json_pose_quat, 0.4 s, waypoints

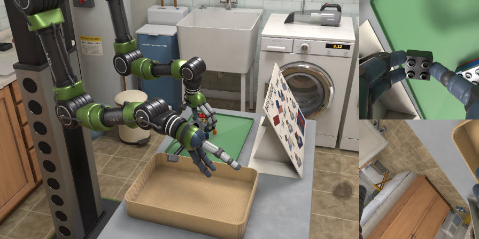R 676 -381 1058, 72 1 -69, -59 53 -60, 126, tips 0 -75 146, 12 74 147, -12 74 147. L 508 83 898, 48 -17 -86, -73 46 -50, 25, tips 0 20 144, 12 -22 146, -12 -22 146. Base. Camera 871 -1201 1676, -30 82 -49, 94 33 -3
{"right": {"position": [0.676, -0.381, 1.058], "rotation": [0.346, -0.447, 0.805, -0.183], "gripper": 0.126, "thumb": [0.000, -0.075, 0.146], "index": [0.012, 0.074, 0.147], "middle": [-0.012, 0.074, 0.147]}, "left": {"position": [0.508, 0.083, 0.898], "rotation": [0.175, -0.480, 0.836, -0.199], "gripper": 0.025, "thumb": [0.000, 0.020, 0.144], "index": [0.012, -0.022, 0.146], "middle": [-0.012, -0.022, 0.146]}, "base": [0.000, 0.000, 0.000]}

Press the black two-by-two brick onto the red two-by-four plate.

{"right": {"position": [0.676, -0.382, 1.058], "rotation": [0.350, -0.444, 0.806, -0.178]}, "left": {"position": [0.488, 0.112, 0.905], "rotation": [0.176, -0.094, 0.978, -0.068], "gripper": 0.011, "thumb": [0.000, -0.003, 0.135], "index": [0.012, -0.001, 0.138], "middle": [-0.012, 0.000, 0.138]}}
